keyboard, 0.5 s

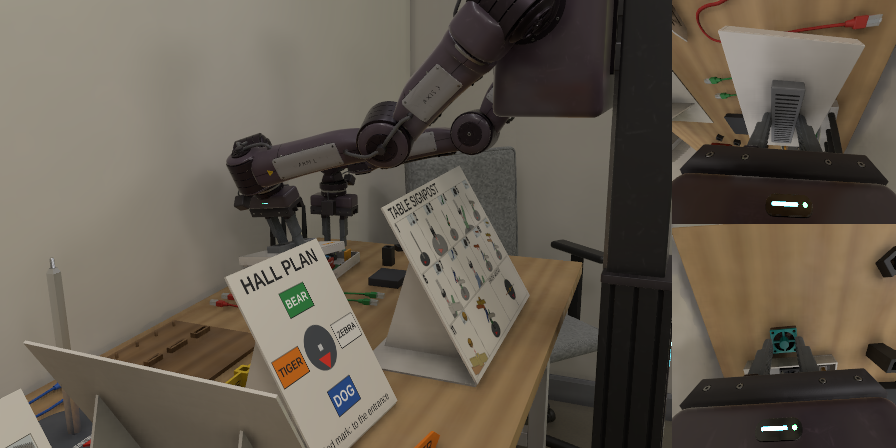R -14 449 1655, 0 100 0, 92 -1 -39, 32. L -106 372 1386, 31 93 19, -79 14 60, 35. Base. Camera 484, -1 24 97, 100 3 0

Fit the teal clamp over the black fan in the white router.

R> f7 x32 L> x35
